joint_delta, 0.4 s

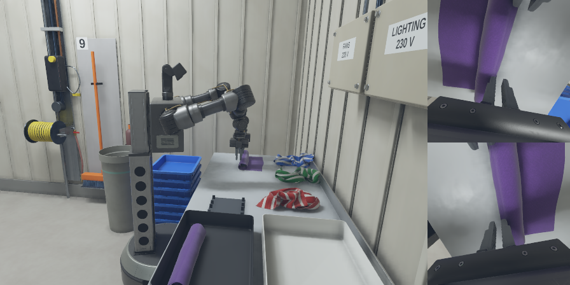R joints 112 8 -117 109 -61 13 116, 468 -76 50, 0 0 -100, 96 -29 0, 13. L joints 110 4 -117 95 -63 18 73, 516 55 51, 0 0 -100, -96 29 0, 13. Torso joints 624. Base. Camera 72 -1623 558, 15 96 -25, 99 -15 1

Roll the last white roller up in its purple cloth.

R500504494472498513470500 L498487493459498517475501 B500500500
